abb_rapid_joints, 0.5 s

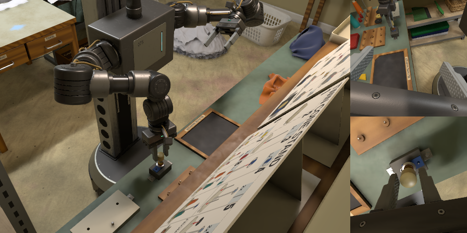R joints 130 48 -125 124 -73 14 0, 457 -349 93, 9 -4 -99, -33 -94 1, 33. L joints 86 43 -39 125 -65 32 -104, 397 89 309, -9 -87 -48, -89 29 -36, 110. Torso joints 581. Base. Camera 913 -952 980, -41 61 -68, 81 58 4
T_ROB_R: MoveAbsJ [129.9,47.5,-124.8,123.5,-73.4,13.7,-0.2], vmax, fine, tool0;
T_ROB_R: g_MoveTo 33.2;
T_ROB_L: MoveAbsJ [86.3,42.9,-38.5,124.8,-65.0,31.8,-103.8], vmax, fine, tool0;
T_ROB_L: g_MoveTo 110.0;
Set_torso [581.2];
Set_base [0.0,0.0,0.0];

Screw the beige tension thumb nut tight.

T_ROB_R: MoveAbsJ [129.9,46.7,-126.9,118.6,-72.3,20.0,-41.8], vmax, fine, tool0;
T_ROB_L: MoveAbsJ [86.3,42.9,-38.6,124.7,-65.1,31.8,-103.8], vmax, fine, tool0;
